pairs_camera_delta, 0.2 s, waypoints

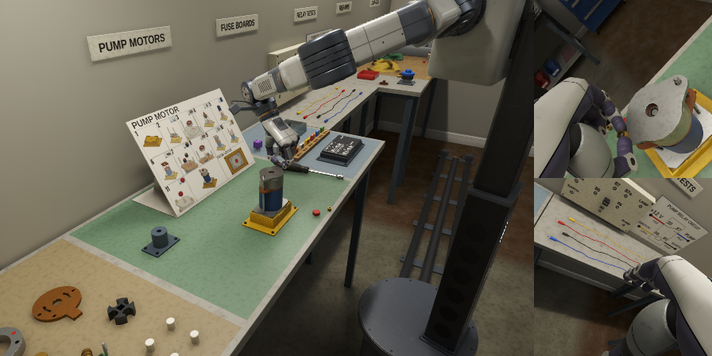R 711 -652 1441, -1 88 48, -73 -33 60, 96, tips 15 -12 123, 21 106 124, 4 106 125, -13 107 122, -28 104 102. L 36 -31 1025, 0 88 48, -72 -34 61, 0, tips 18 -35 106, 19 -55 108, 6 -45 63, -10 -42 56, -22 -42 51. Camera 608, 0 -88 -48

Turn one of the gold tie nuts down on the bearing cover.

R: position x=-1 y=+0 z=+0 rotation rx=+0.0 ry=-0.2 rz=-0.1 | L: position x=+0 y=+0 z=+0 rotation rx=+0.1 ry=-0.1 rz=+0.0 grip=+3 thumb thumb_x=+0 thumb_y=+4 thumb_z=+0 index index_x=+0 index_y=-3 index_z=+0 middle middle_x=+0 middle_y=+1 middle_z=+1 ring ring_x=+0 ring_y=+1 ring_z=+1 little little_x=+0 little_y=+0 little_z=+0
